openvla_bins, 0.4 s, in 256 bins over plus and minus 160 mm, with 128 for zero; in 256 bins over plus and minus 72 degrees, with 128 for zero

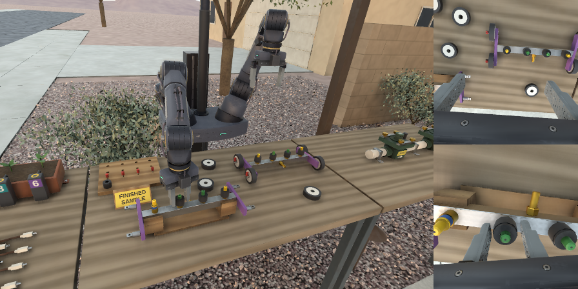R -120 178 796, -6 88 47, 83 -22 51, 40. L 193 -239 966, -6 88 47, 93 -11 34, 110. Base. Camera 641, 6 -88 -47

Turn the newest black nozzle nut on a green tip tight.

128 128 128 133 53 89 92 128 128 128 128 128 128 255 128 128 128
